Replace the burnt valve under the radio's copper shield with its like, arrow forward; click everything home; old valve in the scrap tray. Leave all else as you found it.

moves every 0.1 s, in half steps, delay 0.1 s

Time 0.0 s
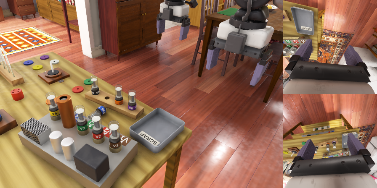C535 R531567445500600500573500432094e518485517 L555559356500600500573500432094e622519310

hold
B505500500
B518500500
B531500500
B537500500
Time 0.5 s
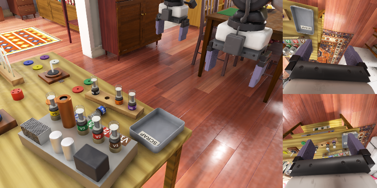C535 R529567442500600500573500432094e516485515 L553560353500600500573500432094e620519308

B530500500
hold
hold
hold
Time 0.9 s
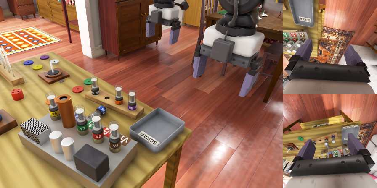C535 R521567434500600500573500432094e508485506 L544559344500600500573500432094e612519299

hold
hold
hold
hold
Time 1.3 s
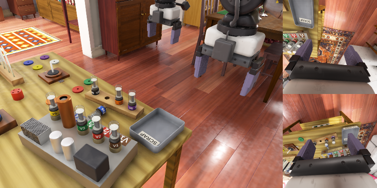C535 R522567435500600500573500432094e509485507 L545559345500600500573500432094e613519300

hold
hold
R500506500 L500506500
R500518500e500520500 L500518500e500518500
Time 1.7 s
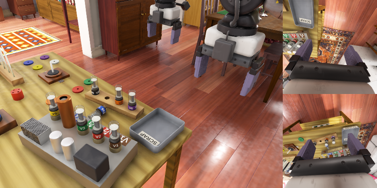C535 R522567435500600500573500432094e509485507 L545559346500600500573500432094e613519300

R500536500e500536500 L500536500e500536500
R500550500e500550500 L500550500e500548500
R500556500e500558502 L500556500e502550502
R500548500e500550502 L500548500e502544502
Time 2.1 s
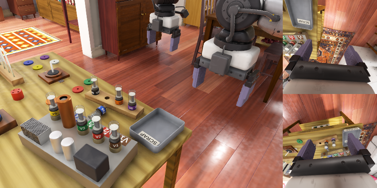C535 R522575435500600500573500432094e509492507 L545568345500600500573500432094e613525300

R500536500e500536500 L500536500e500536500
R500532500e500532500 L500532500e500534498
R500528500e500526498 L500528500e498534498
Re499510496 Le498524498
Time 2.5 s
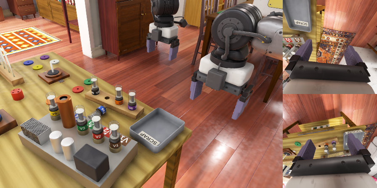C535 R521584435500600500573500432094e509501507 L545576346500600500573500432094e613534300

R500504500
hold
L500502500
hold
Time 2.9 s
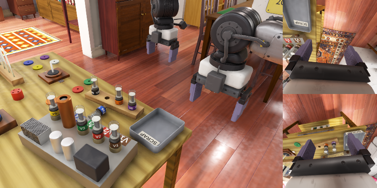C535 R521585435500600500573500432094e509502507 L545577345500600500573500432094e613537300

R498500498500500500497 L498502500500502500493
R488494492 L486500502503508506500
R476488480500498500491 L469502507506516513476
R455484463500496500500 L447512513508530523500
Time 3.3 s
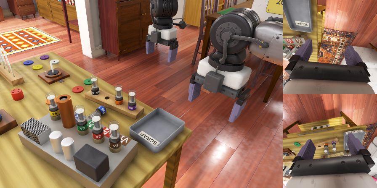C535 R520584434500600500573500432094e509503507 L544577346497600501571503429094e613537300

R436484450500496500488 L430526516510540533460
R422486438500496500500 L416538519509550541468
R417490433500494500493 L408544522508554547460
R415492430500492500500 L404548523505554550466e491534528
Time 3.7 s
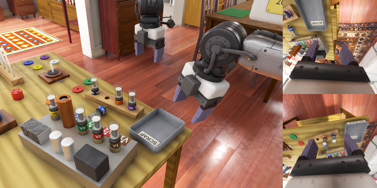C535 R507581423501600500575500434074e510526506 L529583350476596512543522413059e611541303

R412494428500494502493 L404548523499552555461e489534530
R412496428500494502500 L406550520496552558500
R413498430500494502495 L410552520492550558477
R413498430500494502500e469512414 L412552521488546559500
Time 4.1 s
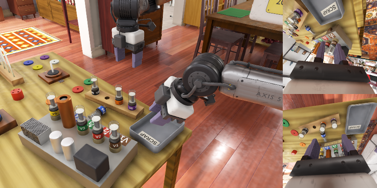C535 R489579408501600500579499438060e507546489 L509593354449582526498529404023e609548310

R411498432500494502496e467498416 L417552523486542559500
R416498438 L430548516487532553500
R427502444498496502500 L445542512488524545500
R429504443498494502500 L459536509488518537500
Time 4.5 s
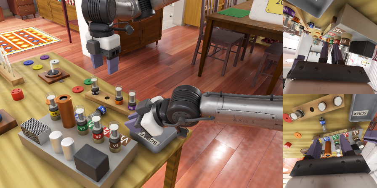C535 R470579393501600500581499442055e500548468 L492604358428559537462511408013e603557324

R420506439500494502500 L470530505491514528500
R413506434500494502500 L480520503493508519500
R413508432
R425514440500496502500
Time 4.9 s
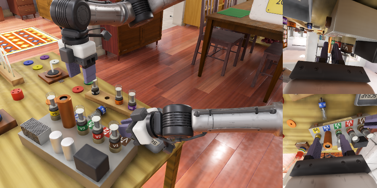C535 R456580382501600500584499445055e498547453 L488608359423550539455500411013e602561332

R441520455500496502500 L500500498
R461522472
R478524490
R489524498501500504500
